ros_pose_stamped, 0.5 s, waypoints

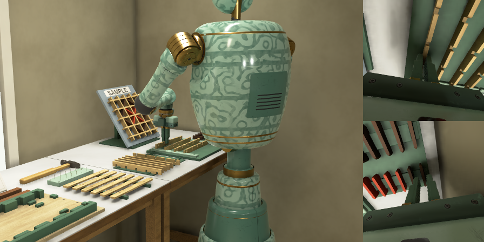R 484 -292 46, 5 -8 -100, 47 -88 9, 16. L 445 90 36, -2 3 -100, -88 -47 0, 6. Base. Camera -1448 1177 569, 83 -52 -20, -53 -85 0
right_pose: {position: {x: 0.4841, y: -0.2920, z: 0.0463}, orientation: {x: 0.968, y: 0.246, z: 0.012, w: 0.045}}
right_gripper: {position: 0.0157}
left_pose: {position: {x: 0.4451, y: 0.0904, z: 0.0355}, orientation: {x: -0.858, y: 0.514, z: 0.016, w: 0.010}}
left_gripper: {position: 0.0060}
base: {forward: 0.0000, left: 0.0000, turn_left: 0.000}

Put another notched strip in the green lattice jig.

right_pose: {position: {x: 0.4842, y: -0.2919, z: 0.0463}, orientation: {x: 0.968, y: 0.246, z: 0.012, w: 0.045}}
left_pose: {position: {x: 0.4441, y: 0.0910, z: 0.0280}, orientation: {x: -0.858, y: 0.514, z: 0.005, w: 0.003}}
left_gripper: {position: 0.0000}
base: {forward: 0.0000, left: 0.0001, turn_left: 0.000}
